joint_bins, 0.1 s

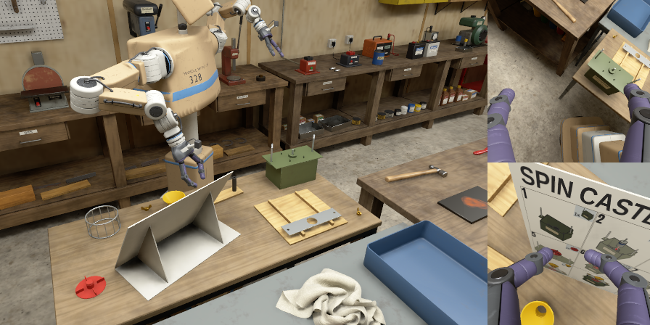R joints 93 97 -110 139 -54 -28 -146, 293 -424 239, 46 3 -89, -4 -100 -5, 37, tips 0 -27 146, 0 26 146. L joints 64 122 -30 139 -56 24 -131, 294 427 497, 65 -19 -73, -2 -97 24, 126, tips 0 75 146, 0 -74 147. Torso joints 731. Base. Camera 850 -1367 924, -33 81 -49, 92 38 1

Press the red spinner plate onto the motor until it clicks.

128 143 121 121 139 131 111 75 128 128 128 128 128 128 128 128 128 128 128 128 128 255 128 128 128 128 128 128 128 128 128 128
